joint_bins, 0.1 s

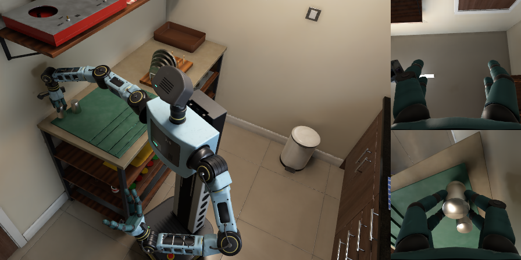R joints 65 90 -82 44 -78 78 -137, 285 -749 949, 0 0 -100, 0 -100 0, 28, tips 19 -22 131, 19 22 131, -19 22 131, -19 -23 131. L joints 16 51 -48 112 37 69 -71, 411 132 1190, 23 -45 86, 90 43 -2, 112, tips 19 66 131, 19 -66 131, -19 -66 131, -19 66 131. Torso joints 748. Base. Camera 625 627 2128, -51 -47 -72, -74 66 10

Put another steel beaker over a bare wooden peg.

134 129 136 130 119 138 129 30 128 128 128 128 128 128 128 128 128 128 128 128 128 128 128 128 128 128 128 255 128 128 128 128 128 128 128 128 128 128 128 128 128 128 128 128
